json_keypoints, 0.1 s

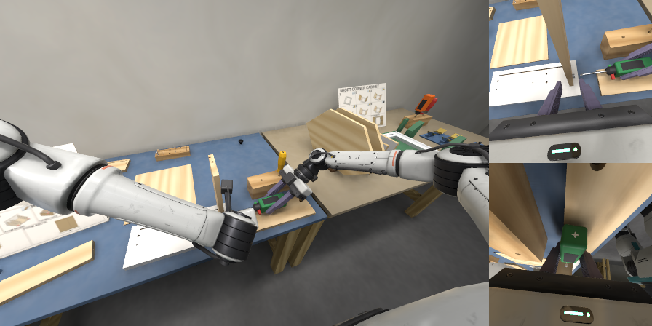R 488 -225 37, 0 70 -71, -100 0 0, 42. L 437 -49 107, 62 0 -79, 1 -100 0, 44. Base. Camera 151 -26 565, 73 -23 -64, -30 -95 0
{"right": {"points": [488.5, -308.8, 122.0, 519.2, -224.5, 36.6, 457.6, -224.7, 36.6]}, "left": {"points": [362.9, -49.4, 201.4, 437.0, -81.2, 107.0, 436.7, -17.5, 106.8]}, "base": [0.0, 0.0, 0.000]}

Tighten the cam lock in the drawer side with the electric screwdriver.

{"right": {"points": [488.8, -309.1, 123.0, 514.6, -224.7, 37.6, 462.8, -224.8, 37.6]}, "left": {"points": [362.8, -49.2, 201.5, 437.0, -81.1, 107.2, 436.6, -17.4, 106.9]}}
